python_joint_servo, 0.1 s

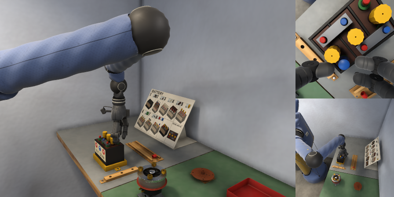R joints 120 53 -124 124 -74 10 127, 623 -324 124, -1 0 -100, 86 50 -1, 32, tips 0 -28 158, 15 26 160, -15 26 160. Torso joints 681. Base. Camera -54 -1042 558, 76 61 -23, 63 -78 1
arm.servo_j([2.095, 0.921, -2.156, 2.160, -1.284, 0.175, 2.216])
arm.gripper.move(0.032)
arm.move_thumb(0.000, -0.028, 0.158)
arm.move_index(0.015, 0.026, 0.160)
arm.move_middle(-0.015, 0.026, 0.160)
torso.move(0.681)
base.move(0.000, 0.000, 0.000)

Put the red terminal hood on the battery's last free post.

arm.servo_j([2.098, 0.921, -2.154, 2.161, -1.287, 0.179, 2.216])
